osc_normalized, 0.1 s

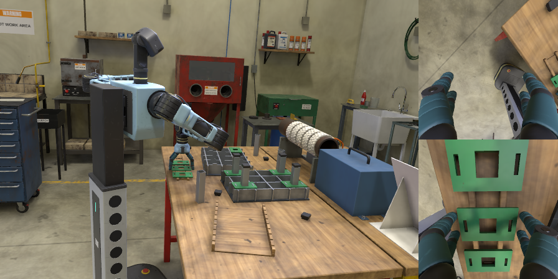R 308 48 25, 0 0 -100, 90 -44 0, 104, tips 19 -60 131, 19 60 131, -19 61 131, -19 -61 132. L 272 509 232, 0 0 -100, 41 -91 0, 112, tips 19 66 131, 19 -66 131, -19 -66 131, -19 66 131. Base. Camera -547 -1387 619, 56 79 -25, 82 -57 6

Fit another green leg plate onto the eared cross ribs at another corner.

[0.000, 0.000, 0.000, 0.000, 0.000, 0.000, -0.74, 0.000, 0.006, -0.001, 0.000, -0.007, 0.000, 0.000, -0.007, 0.000, 0.000, 0.006, 0.000, 0.000, 0.000, 0.000, 0.000, 0.000, 0.000, -1.00, 0.000, 0.000, 0.000, 0.000, 0.000, 0.000, 0.000, 0.000, 0.000, 0.000, 0.000, 0.000, 0.000, 0.000, 0.000]
